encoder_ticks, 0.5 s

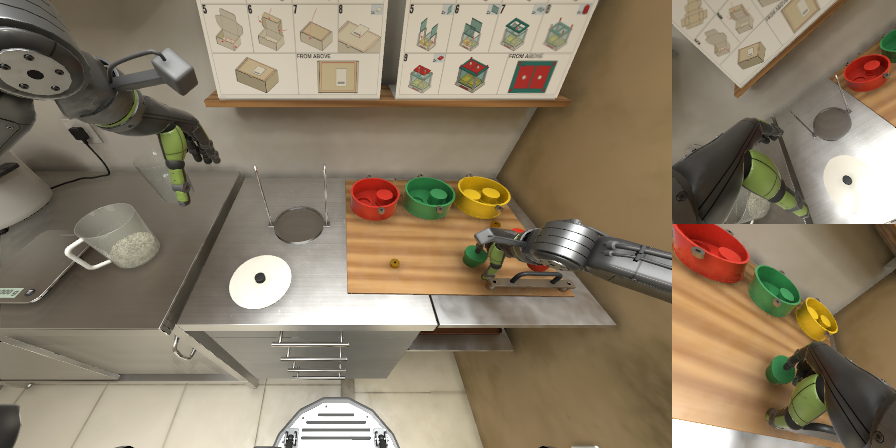R joints 101 81 -118 122 47 -57 69, 437 -363 60, 0 0 -100, 98 -22 0, 42, tips 15 8 125, 15 86 126, 6 43 74, -10 41 66, -21 39 59. L joints 96 56 -57 120 78 -103 57, 432 229 317, 0 0 -100, -100 0 0, 96, tips 15 12 123, 21 -106 124, 4 -106 125, -13 -107 122, -28 -104 102. Torso joints 441. Base. Head 0 46. Camera 102 -1 541, 70 0 -72, 0 -100 0
3201,2970,710,3441,2583,1400,2838,42,15,8,125,15,86,126,6,43,74,-10,41,66,-21,39,59,3140,2691,1395,3413,2938,874,2700,96,15,12,123,21,-106,124,4,-106,125,-13,-107,122,-28,-104,102,441,0,0,2048,2048,2569

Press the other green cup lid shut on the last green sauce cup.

3187,2951,672,3420,2545,1435,2874,42,15,8,125,15,86,126,6,43,74,-10,41,65,-21,39,60,3136,2689,1391,3412,2933,878,2700,96,15,12,123,21,-106,124,4,-106,125,-13,-107,122,-28,-104,102,443,0,0,2048,2049,2569
